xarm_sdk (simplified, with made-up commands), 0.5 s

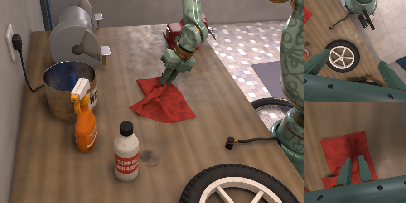R 268 -503 22, 25 -29 -92, -76 54 -37, 16. L 412 -4 432, 0 0 -100, 0 100 0, 110. Camera 1119 -65 723, -66 -38 -64, -54 84 5
right.set_servo_cartesian([268.3, -502.5, 22.3, -158.1, -4.8, -127.3])
right.set_gripper_position(127)
left.set_servo_cartesian([411.6, -4.1, 431.8, 180.0, 0.0, 180.0])
left.set_gripper_position(850)

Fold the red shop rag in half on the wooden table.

right.set_servo_cartesian([249.3, -490.3, 20.7, -174.7, -5.4, -127.2])
left.set_servo_cartesian([411.7, -4.0, 431.7, 180.0, 0.0, 180.0])
